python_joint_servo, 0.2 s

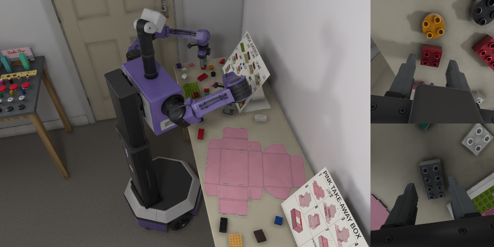R joints 122 27 45 112 92 64 -77, 444 -114 46, 0 0 -100, 80 59 0, 48. L joints 87 57 84 90 -62 -98 16, 545 312 46, 0 0 -100, -75 -66 0, 47. Torso joints 682. Base. Camera -421 -1233 1479, 31 60 -74, 86 -51 -5
right.servo_j([2.124, 0.471, 0.778, 1.947, 1.611, 1.115, -1.343])
right.gripper.move(0.048)
left.servo_j([1.516, 0.988, 1.469, 1.578, -1.084, -1.709, 0.272])
left.gripper.move(0.047)
torso.move(0.682)
base.move(0.000, 0.000, 0.000)

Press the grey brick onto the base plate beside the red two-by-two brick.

right.servo_j([2.088, 0.453, 0.771, 1.932, 1.593, 1.086, -1.319])
left.servo_j([1.515, 0.988, 1.469, 1.577, -1.084, -1.708, 0.271])
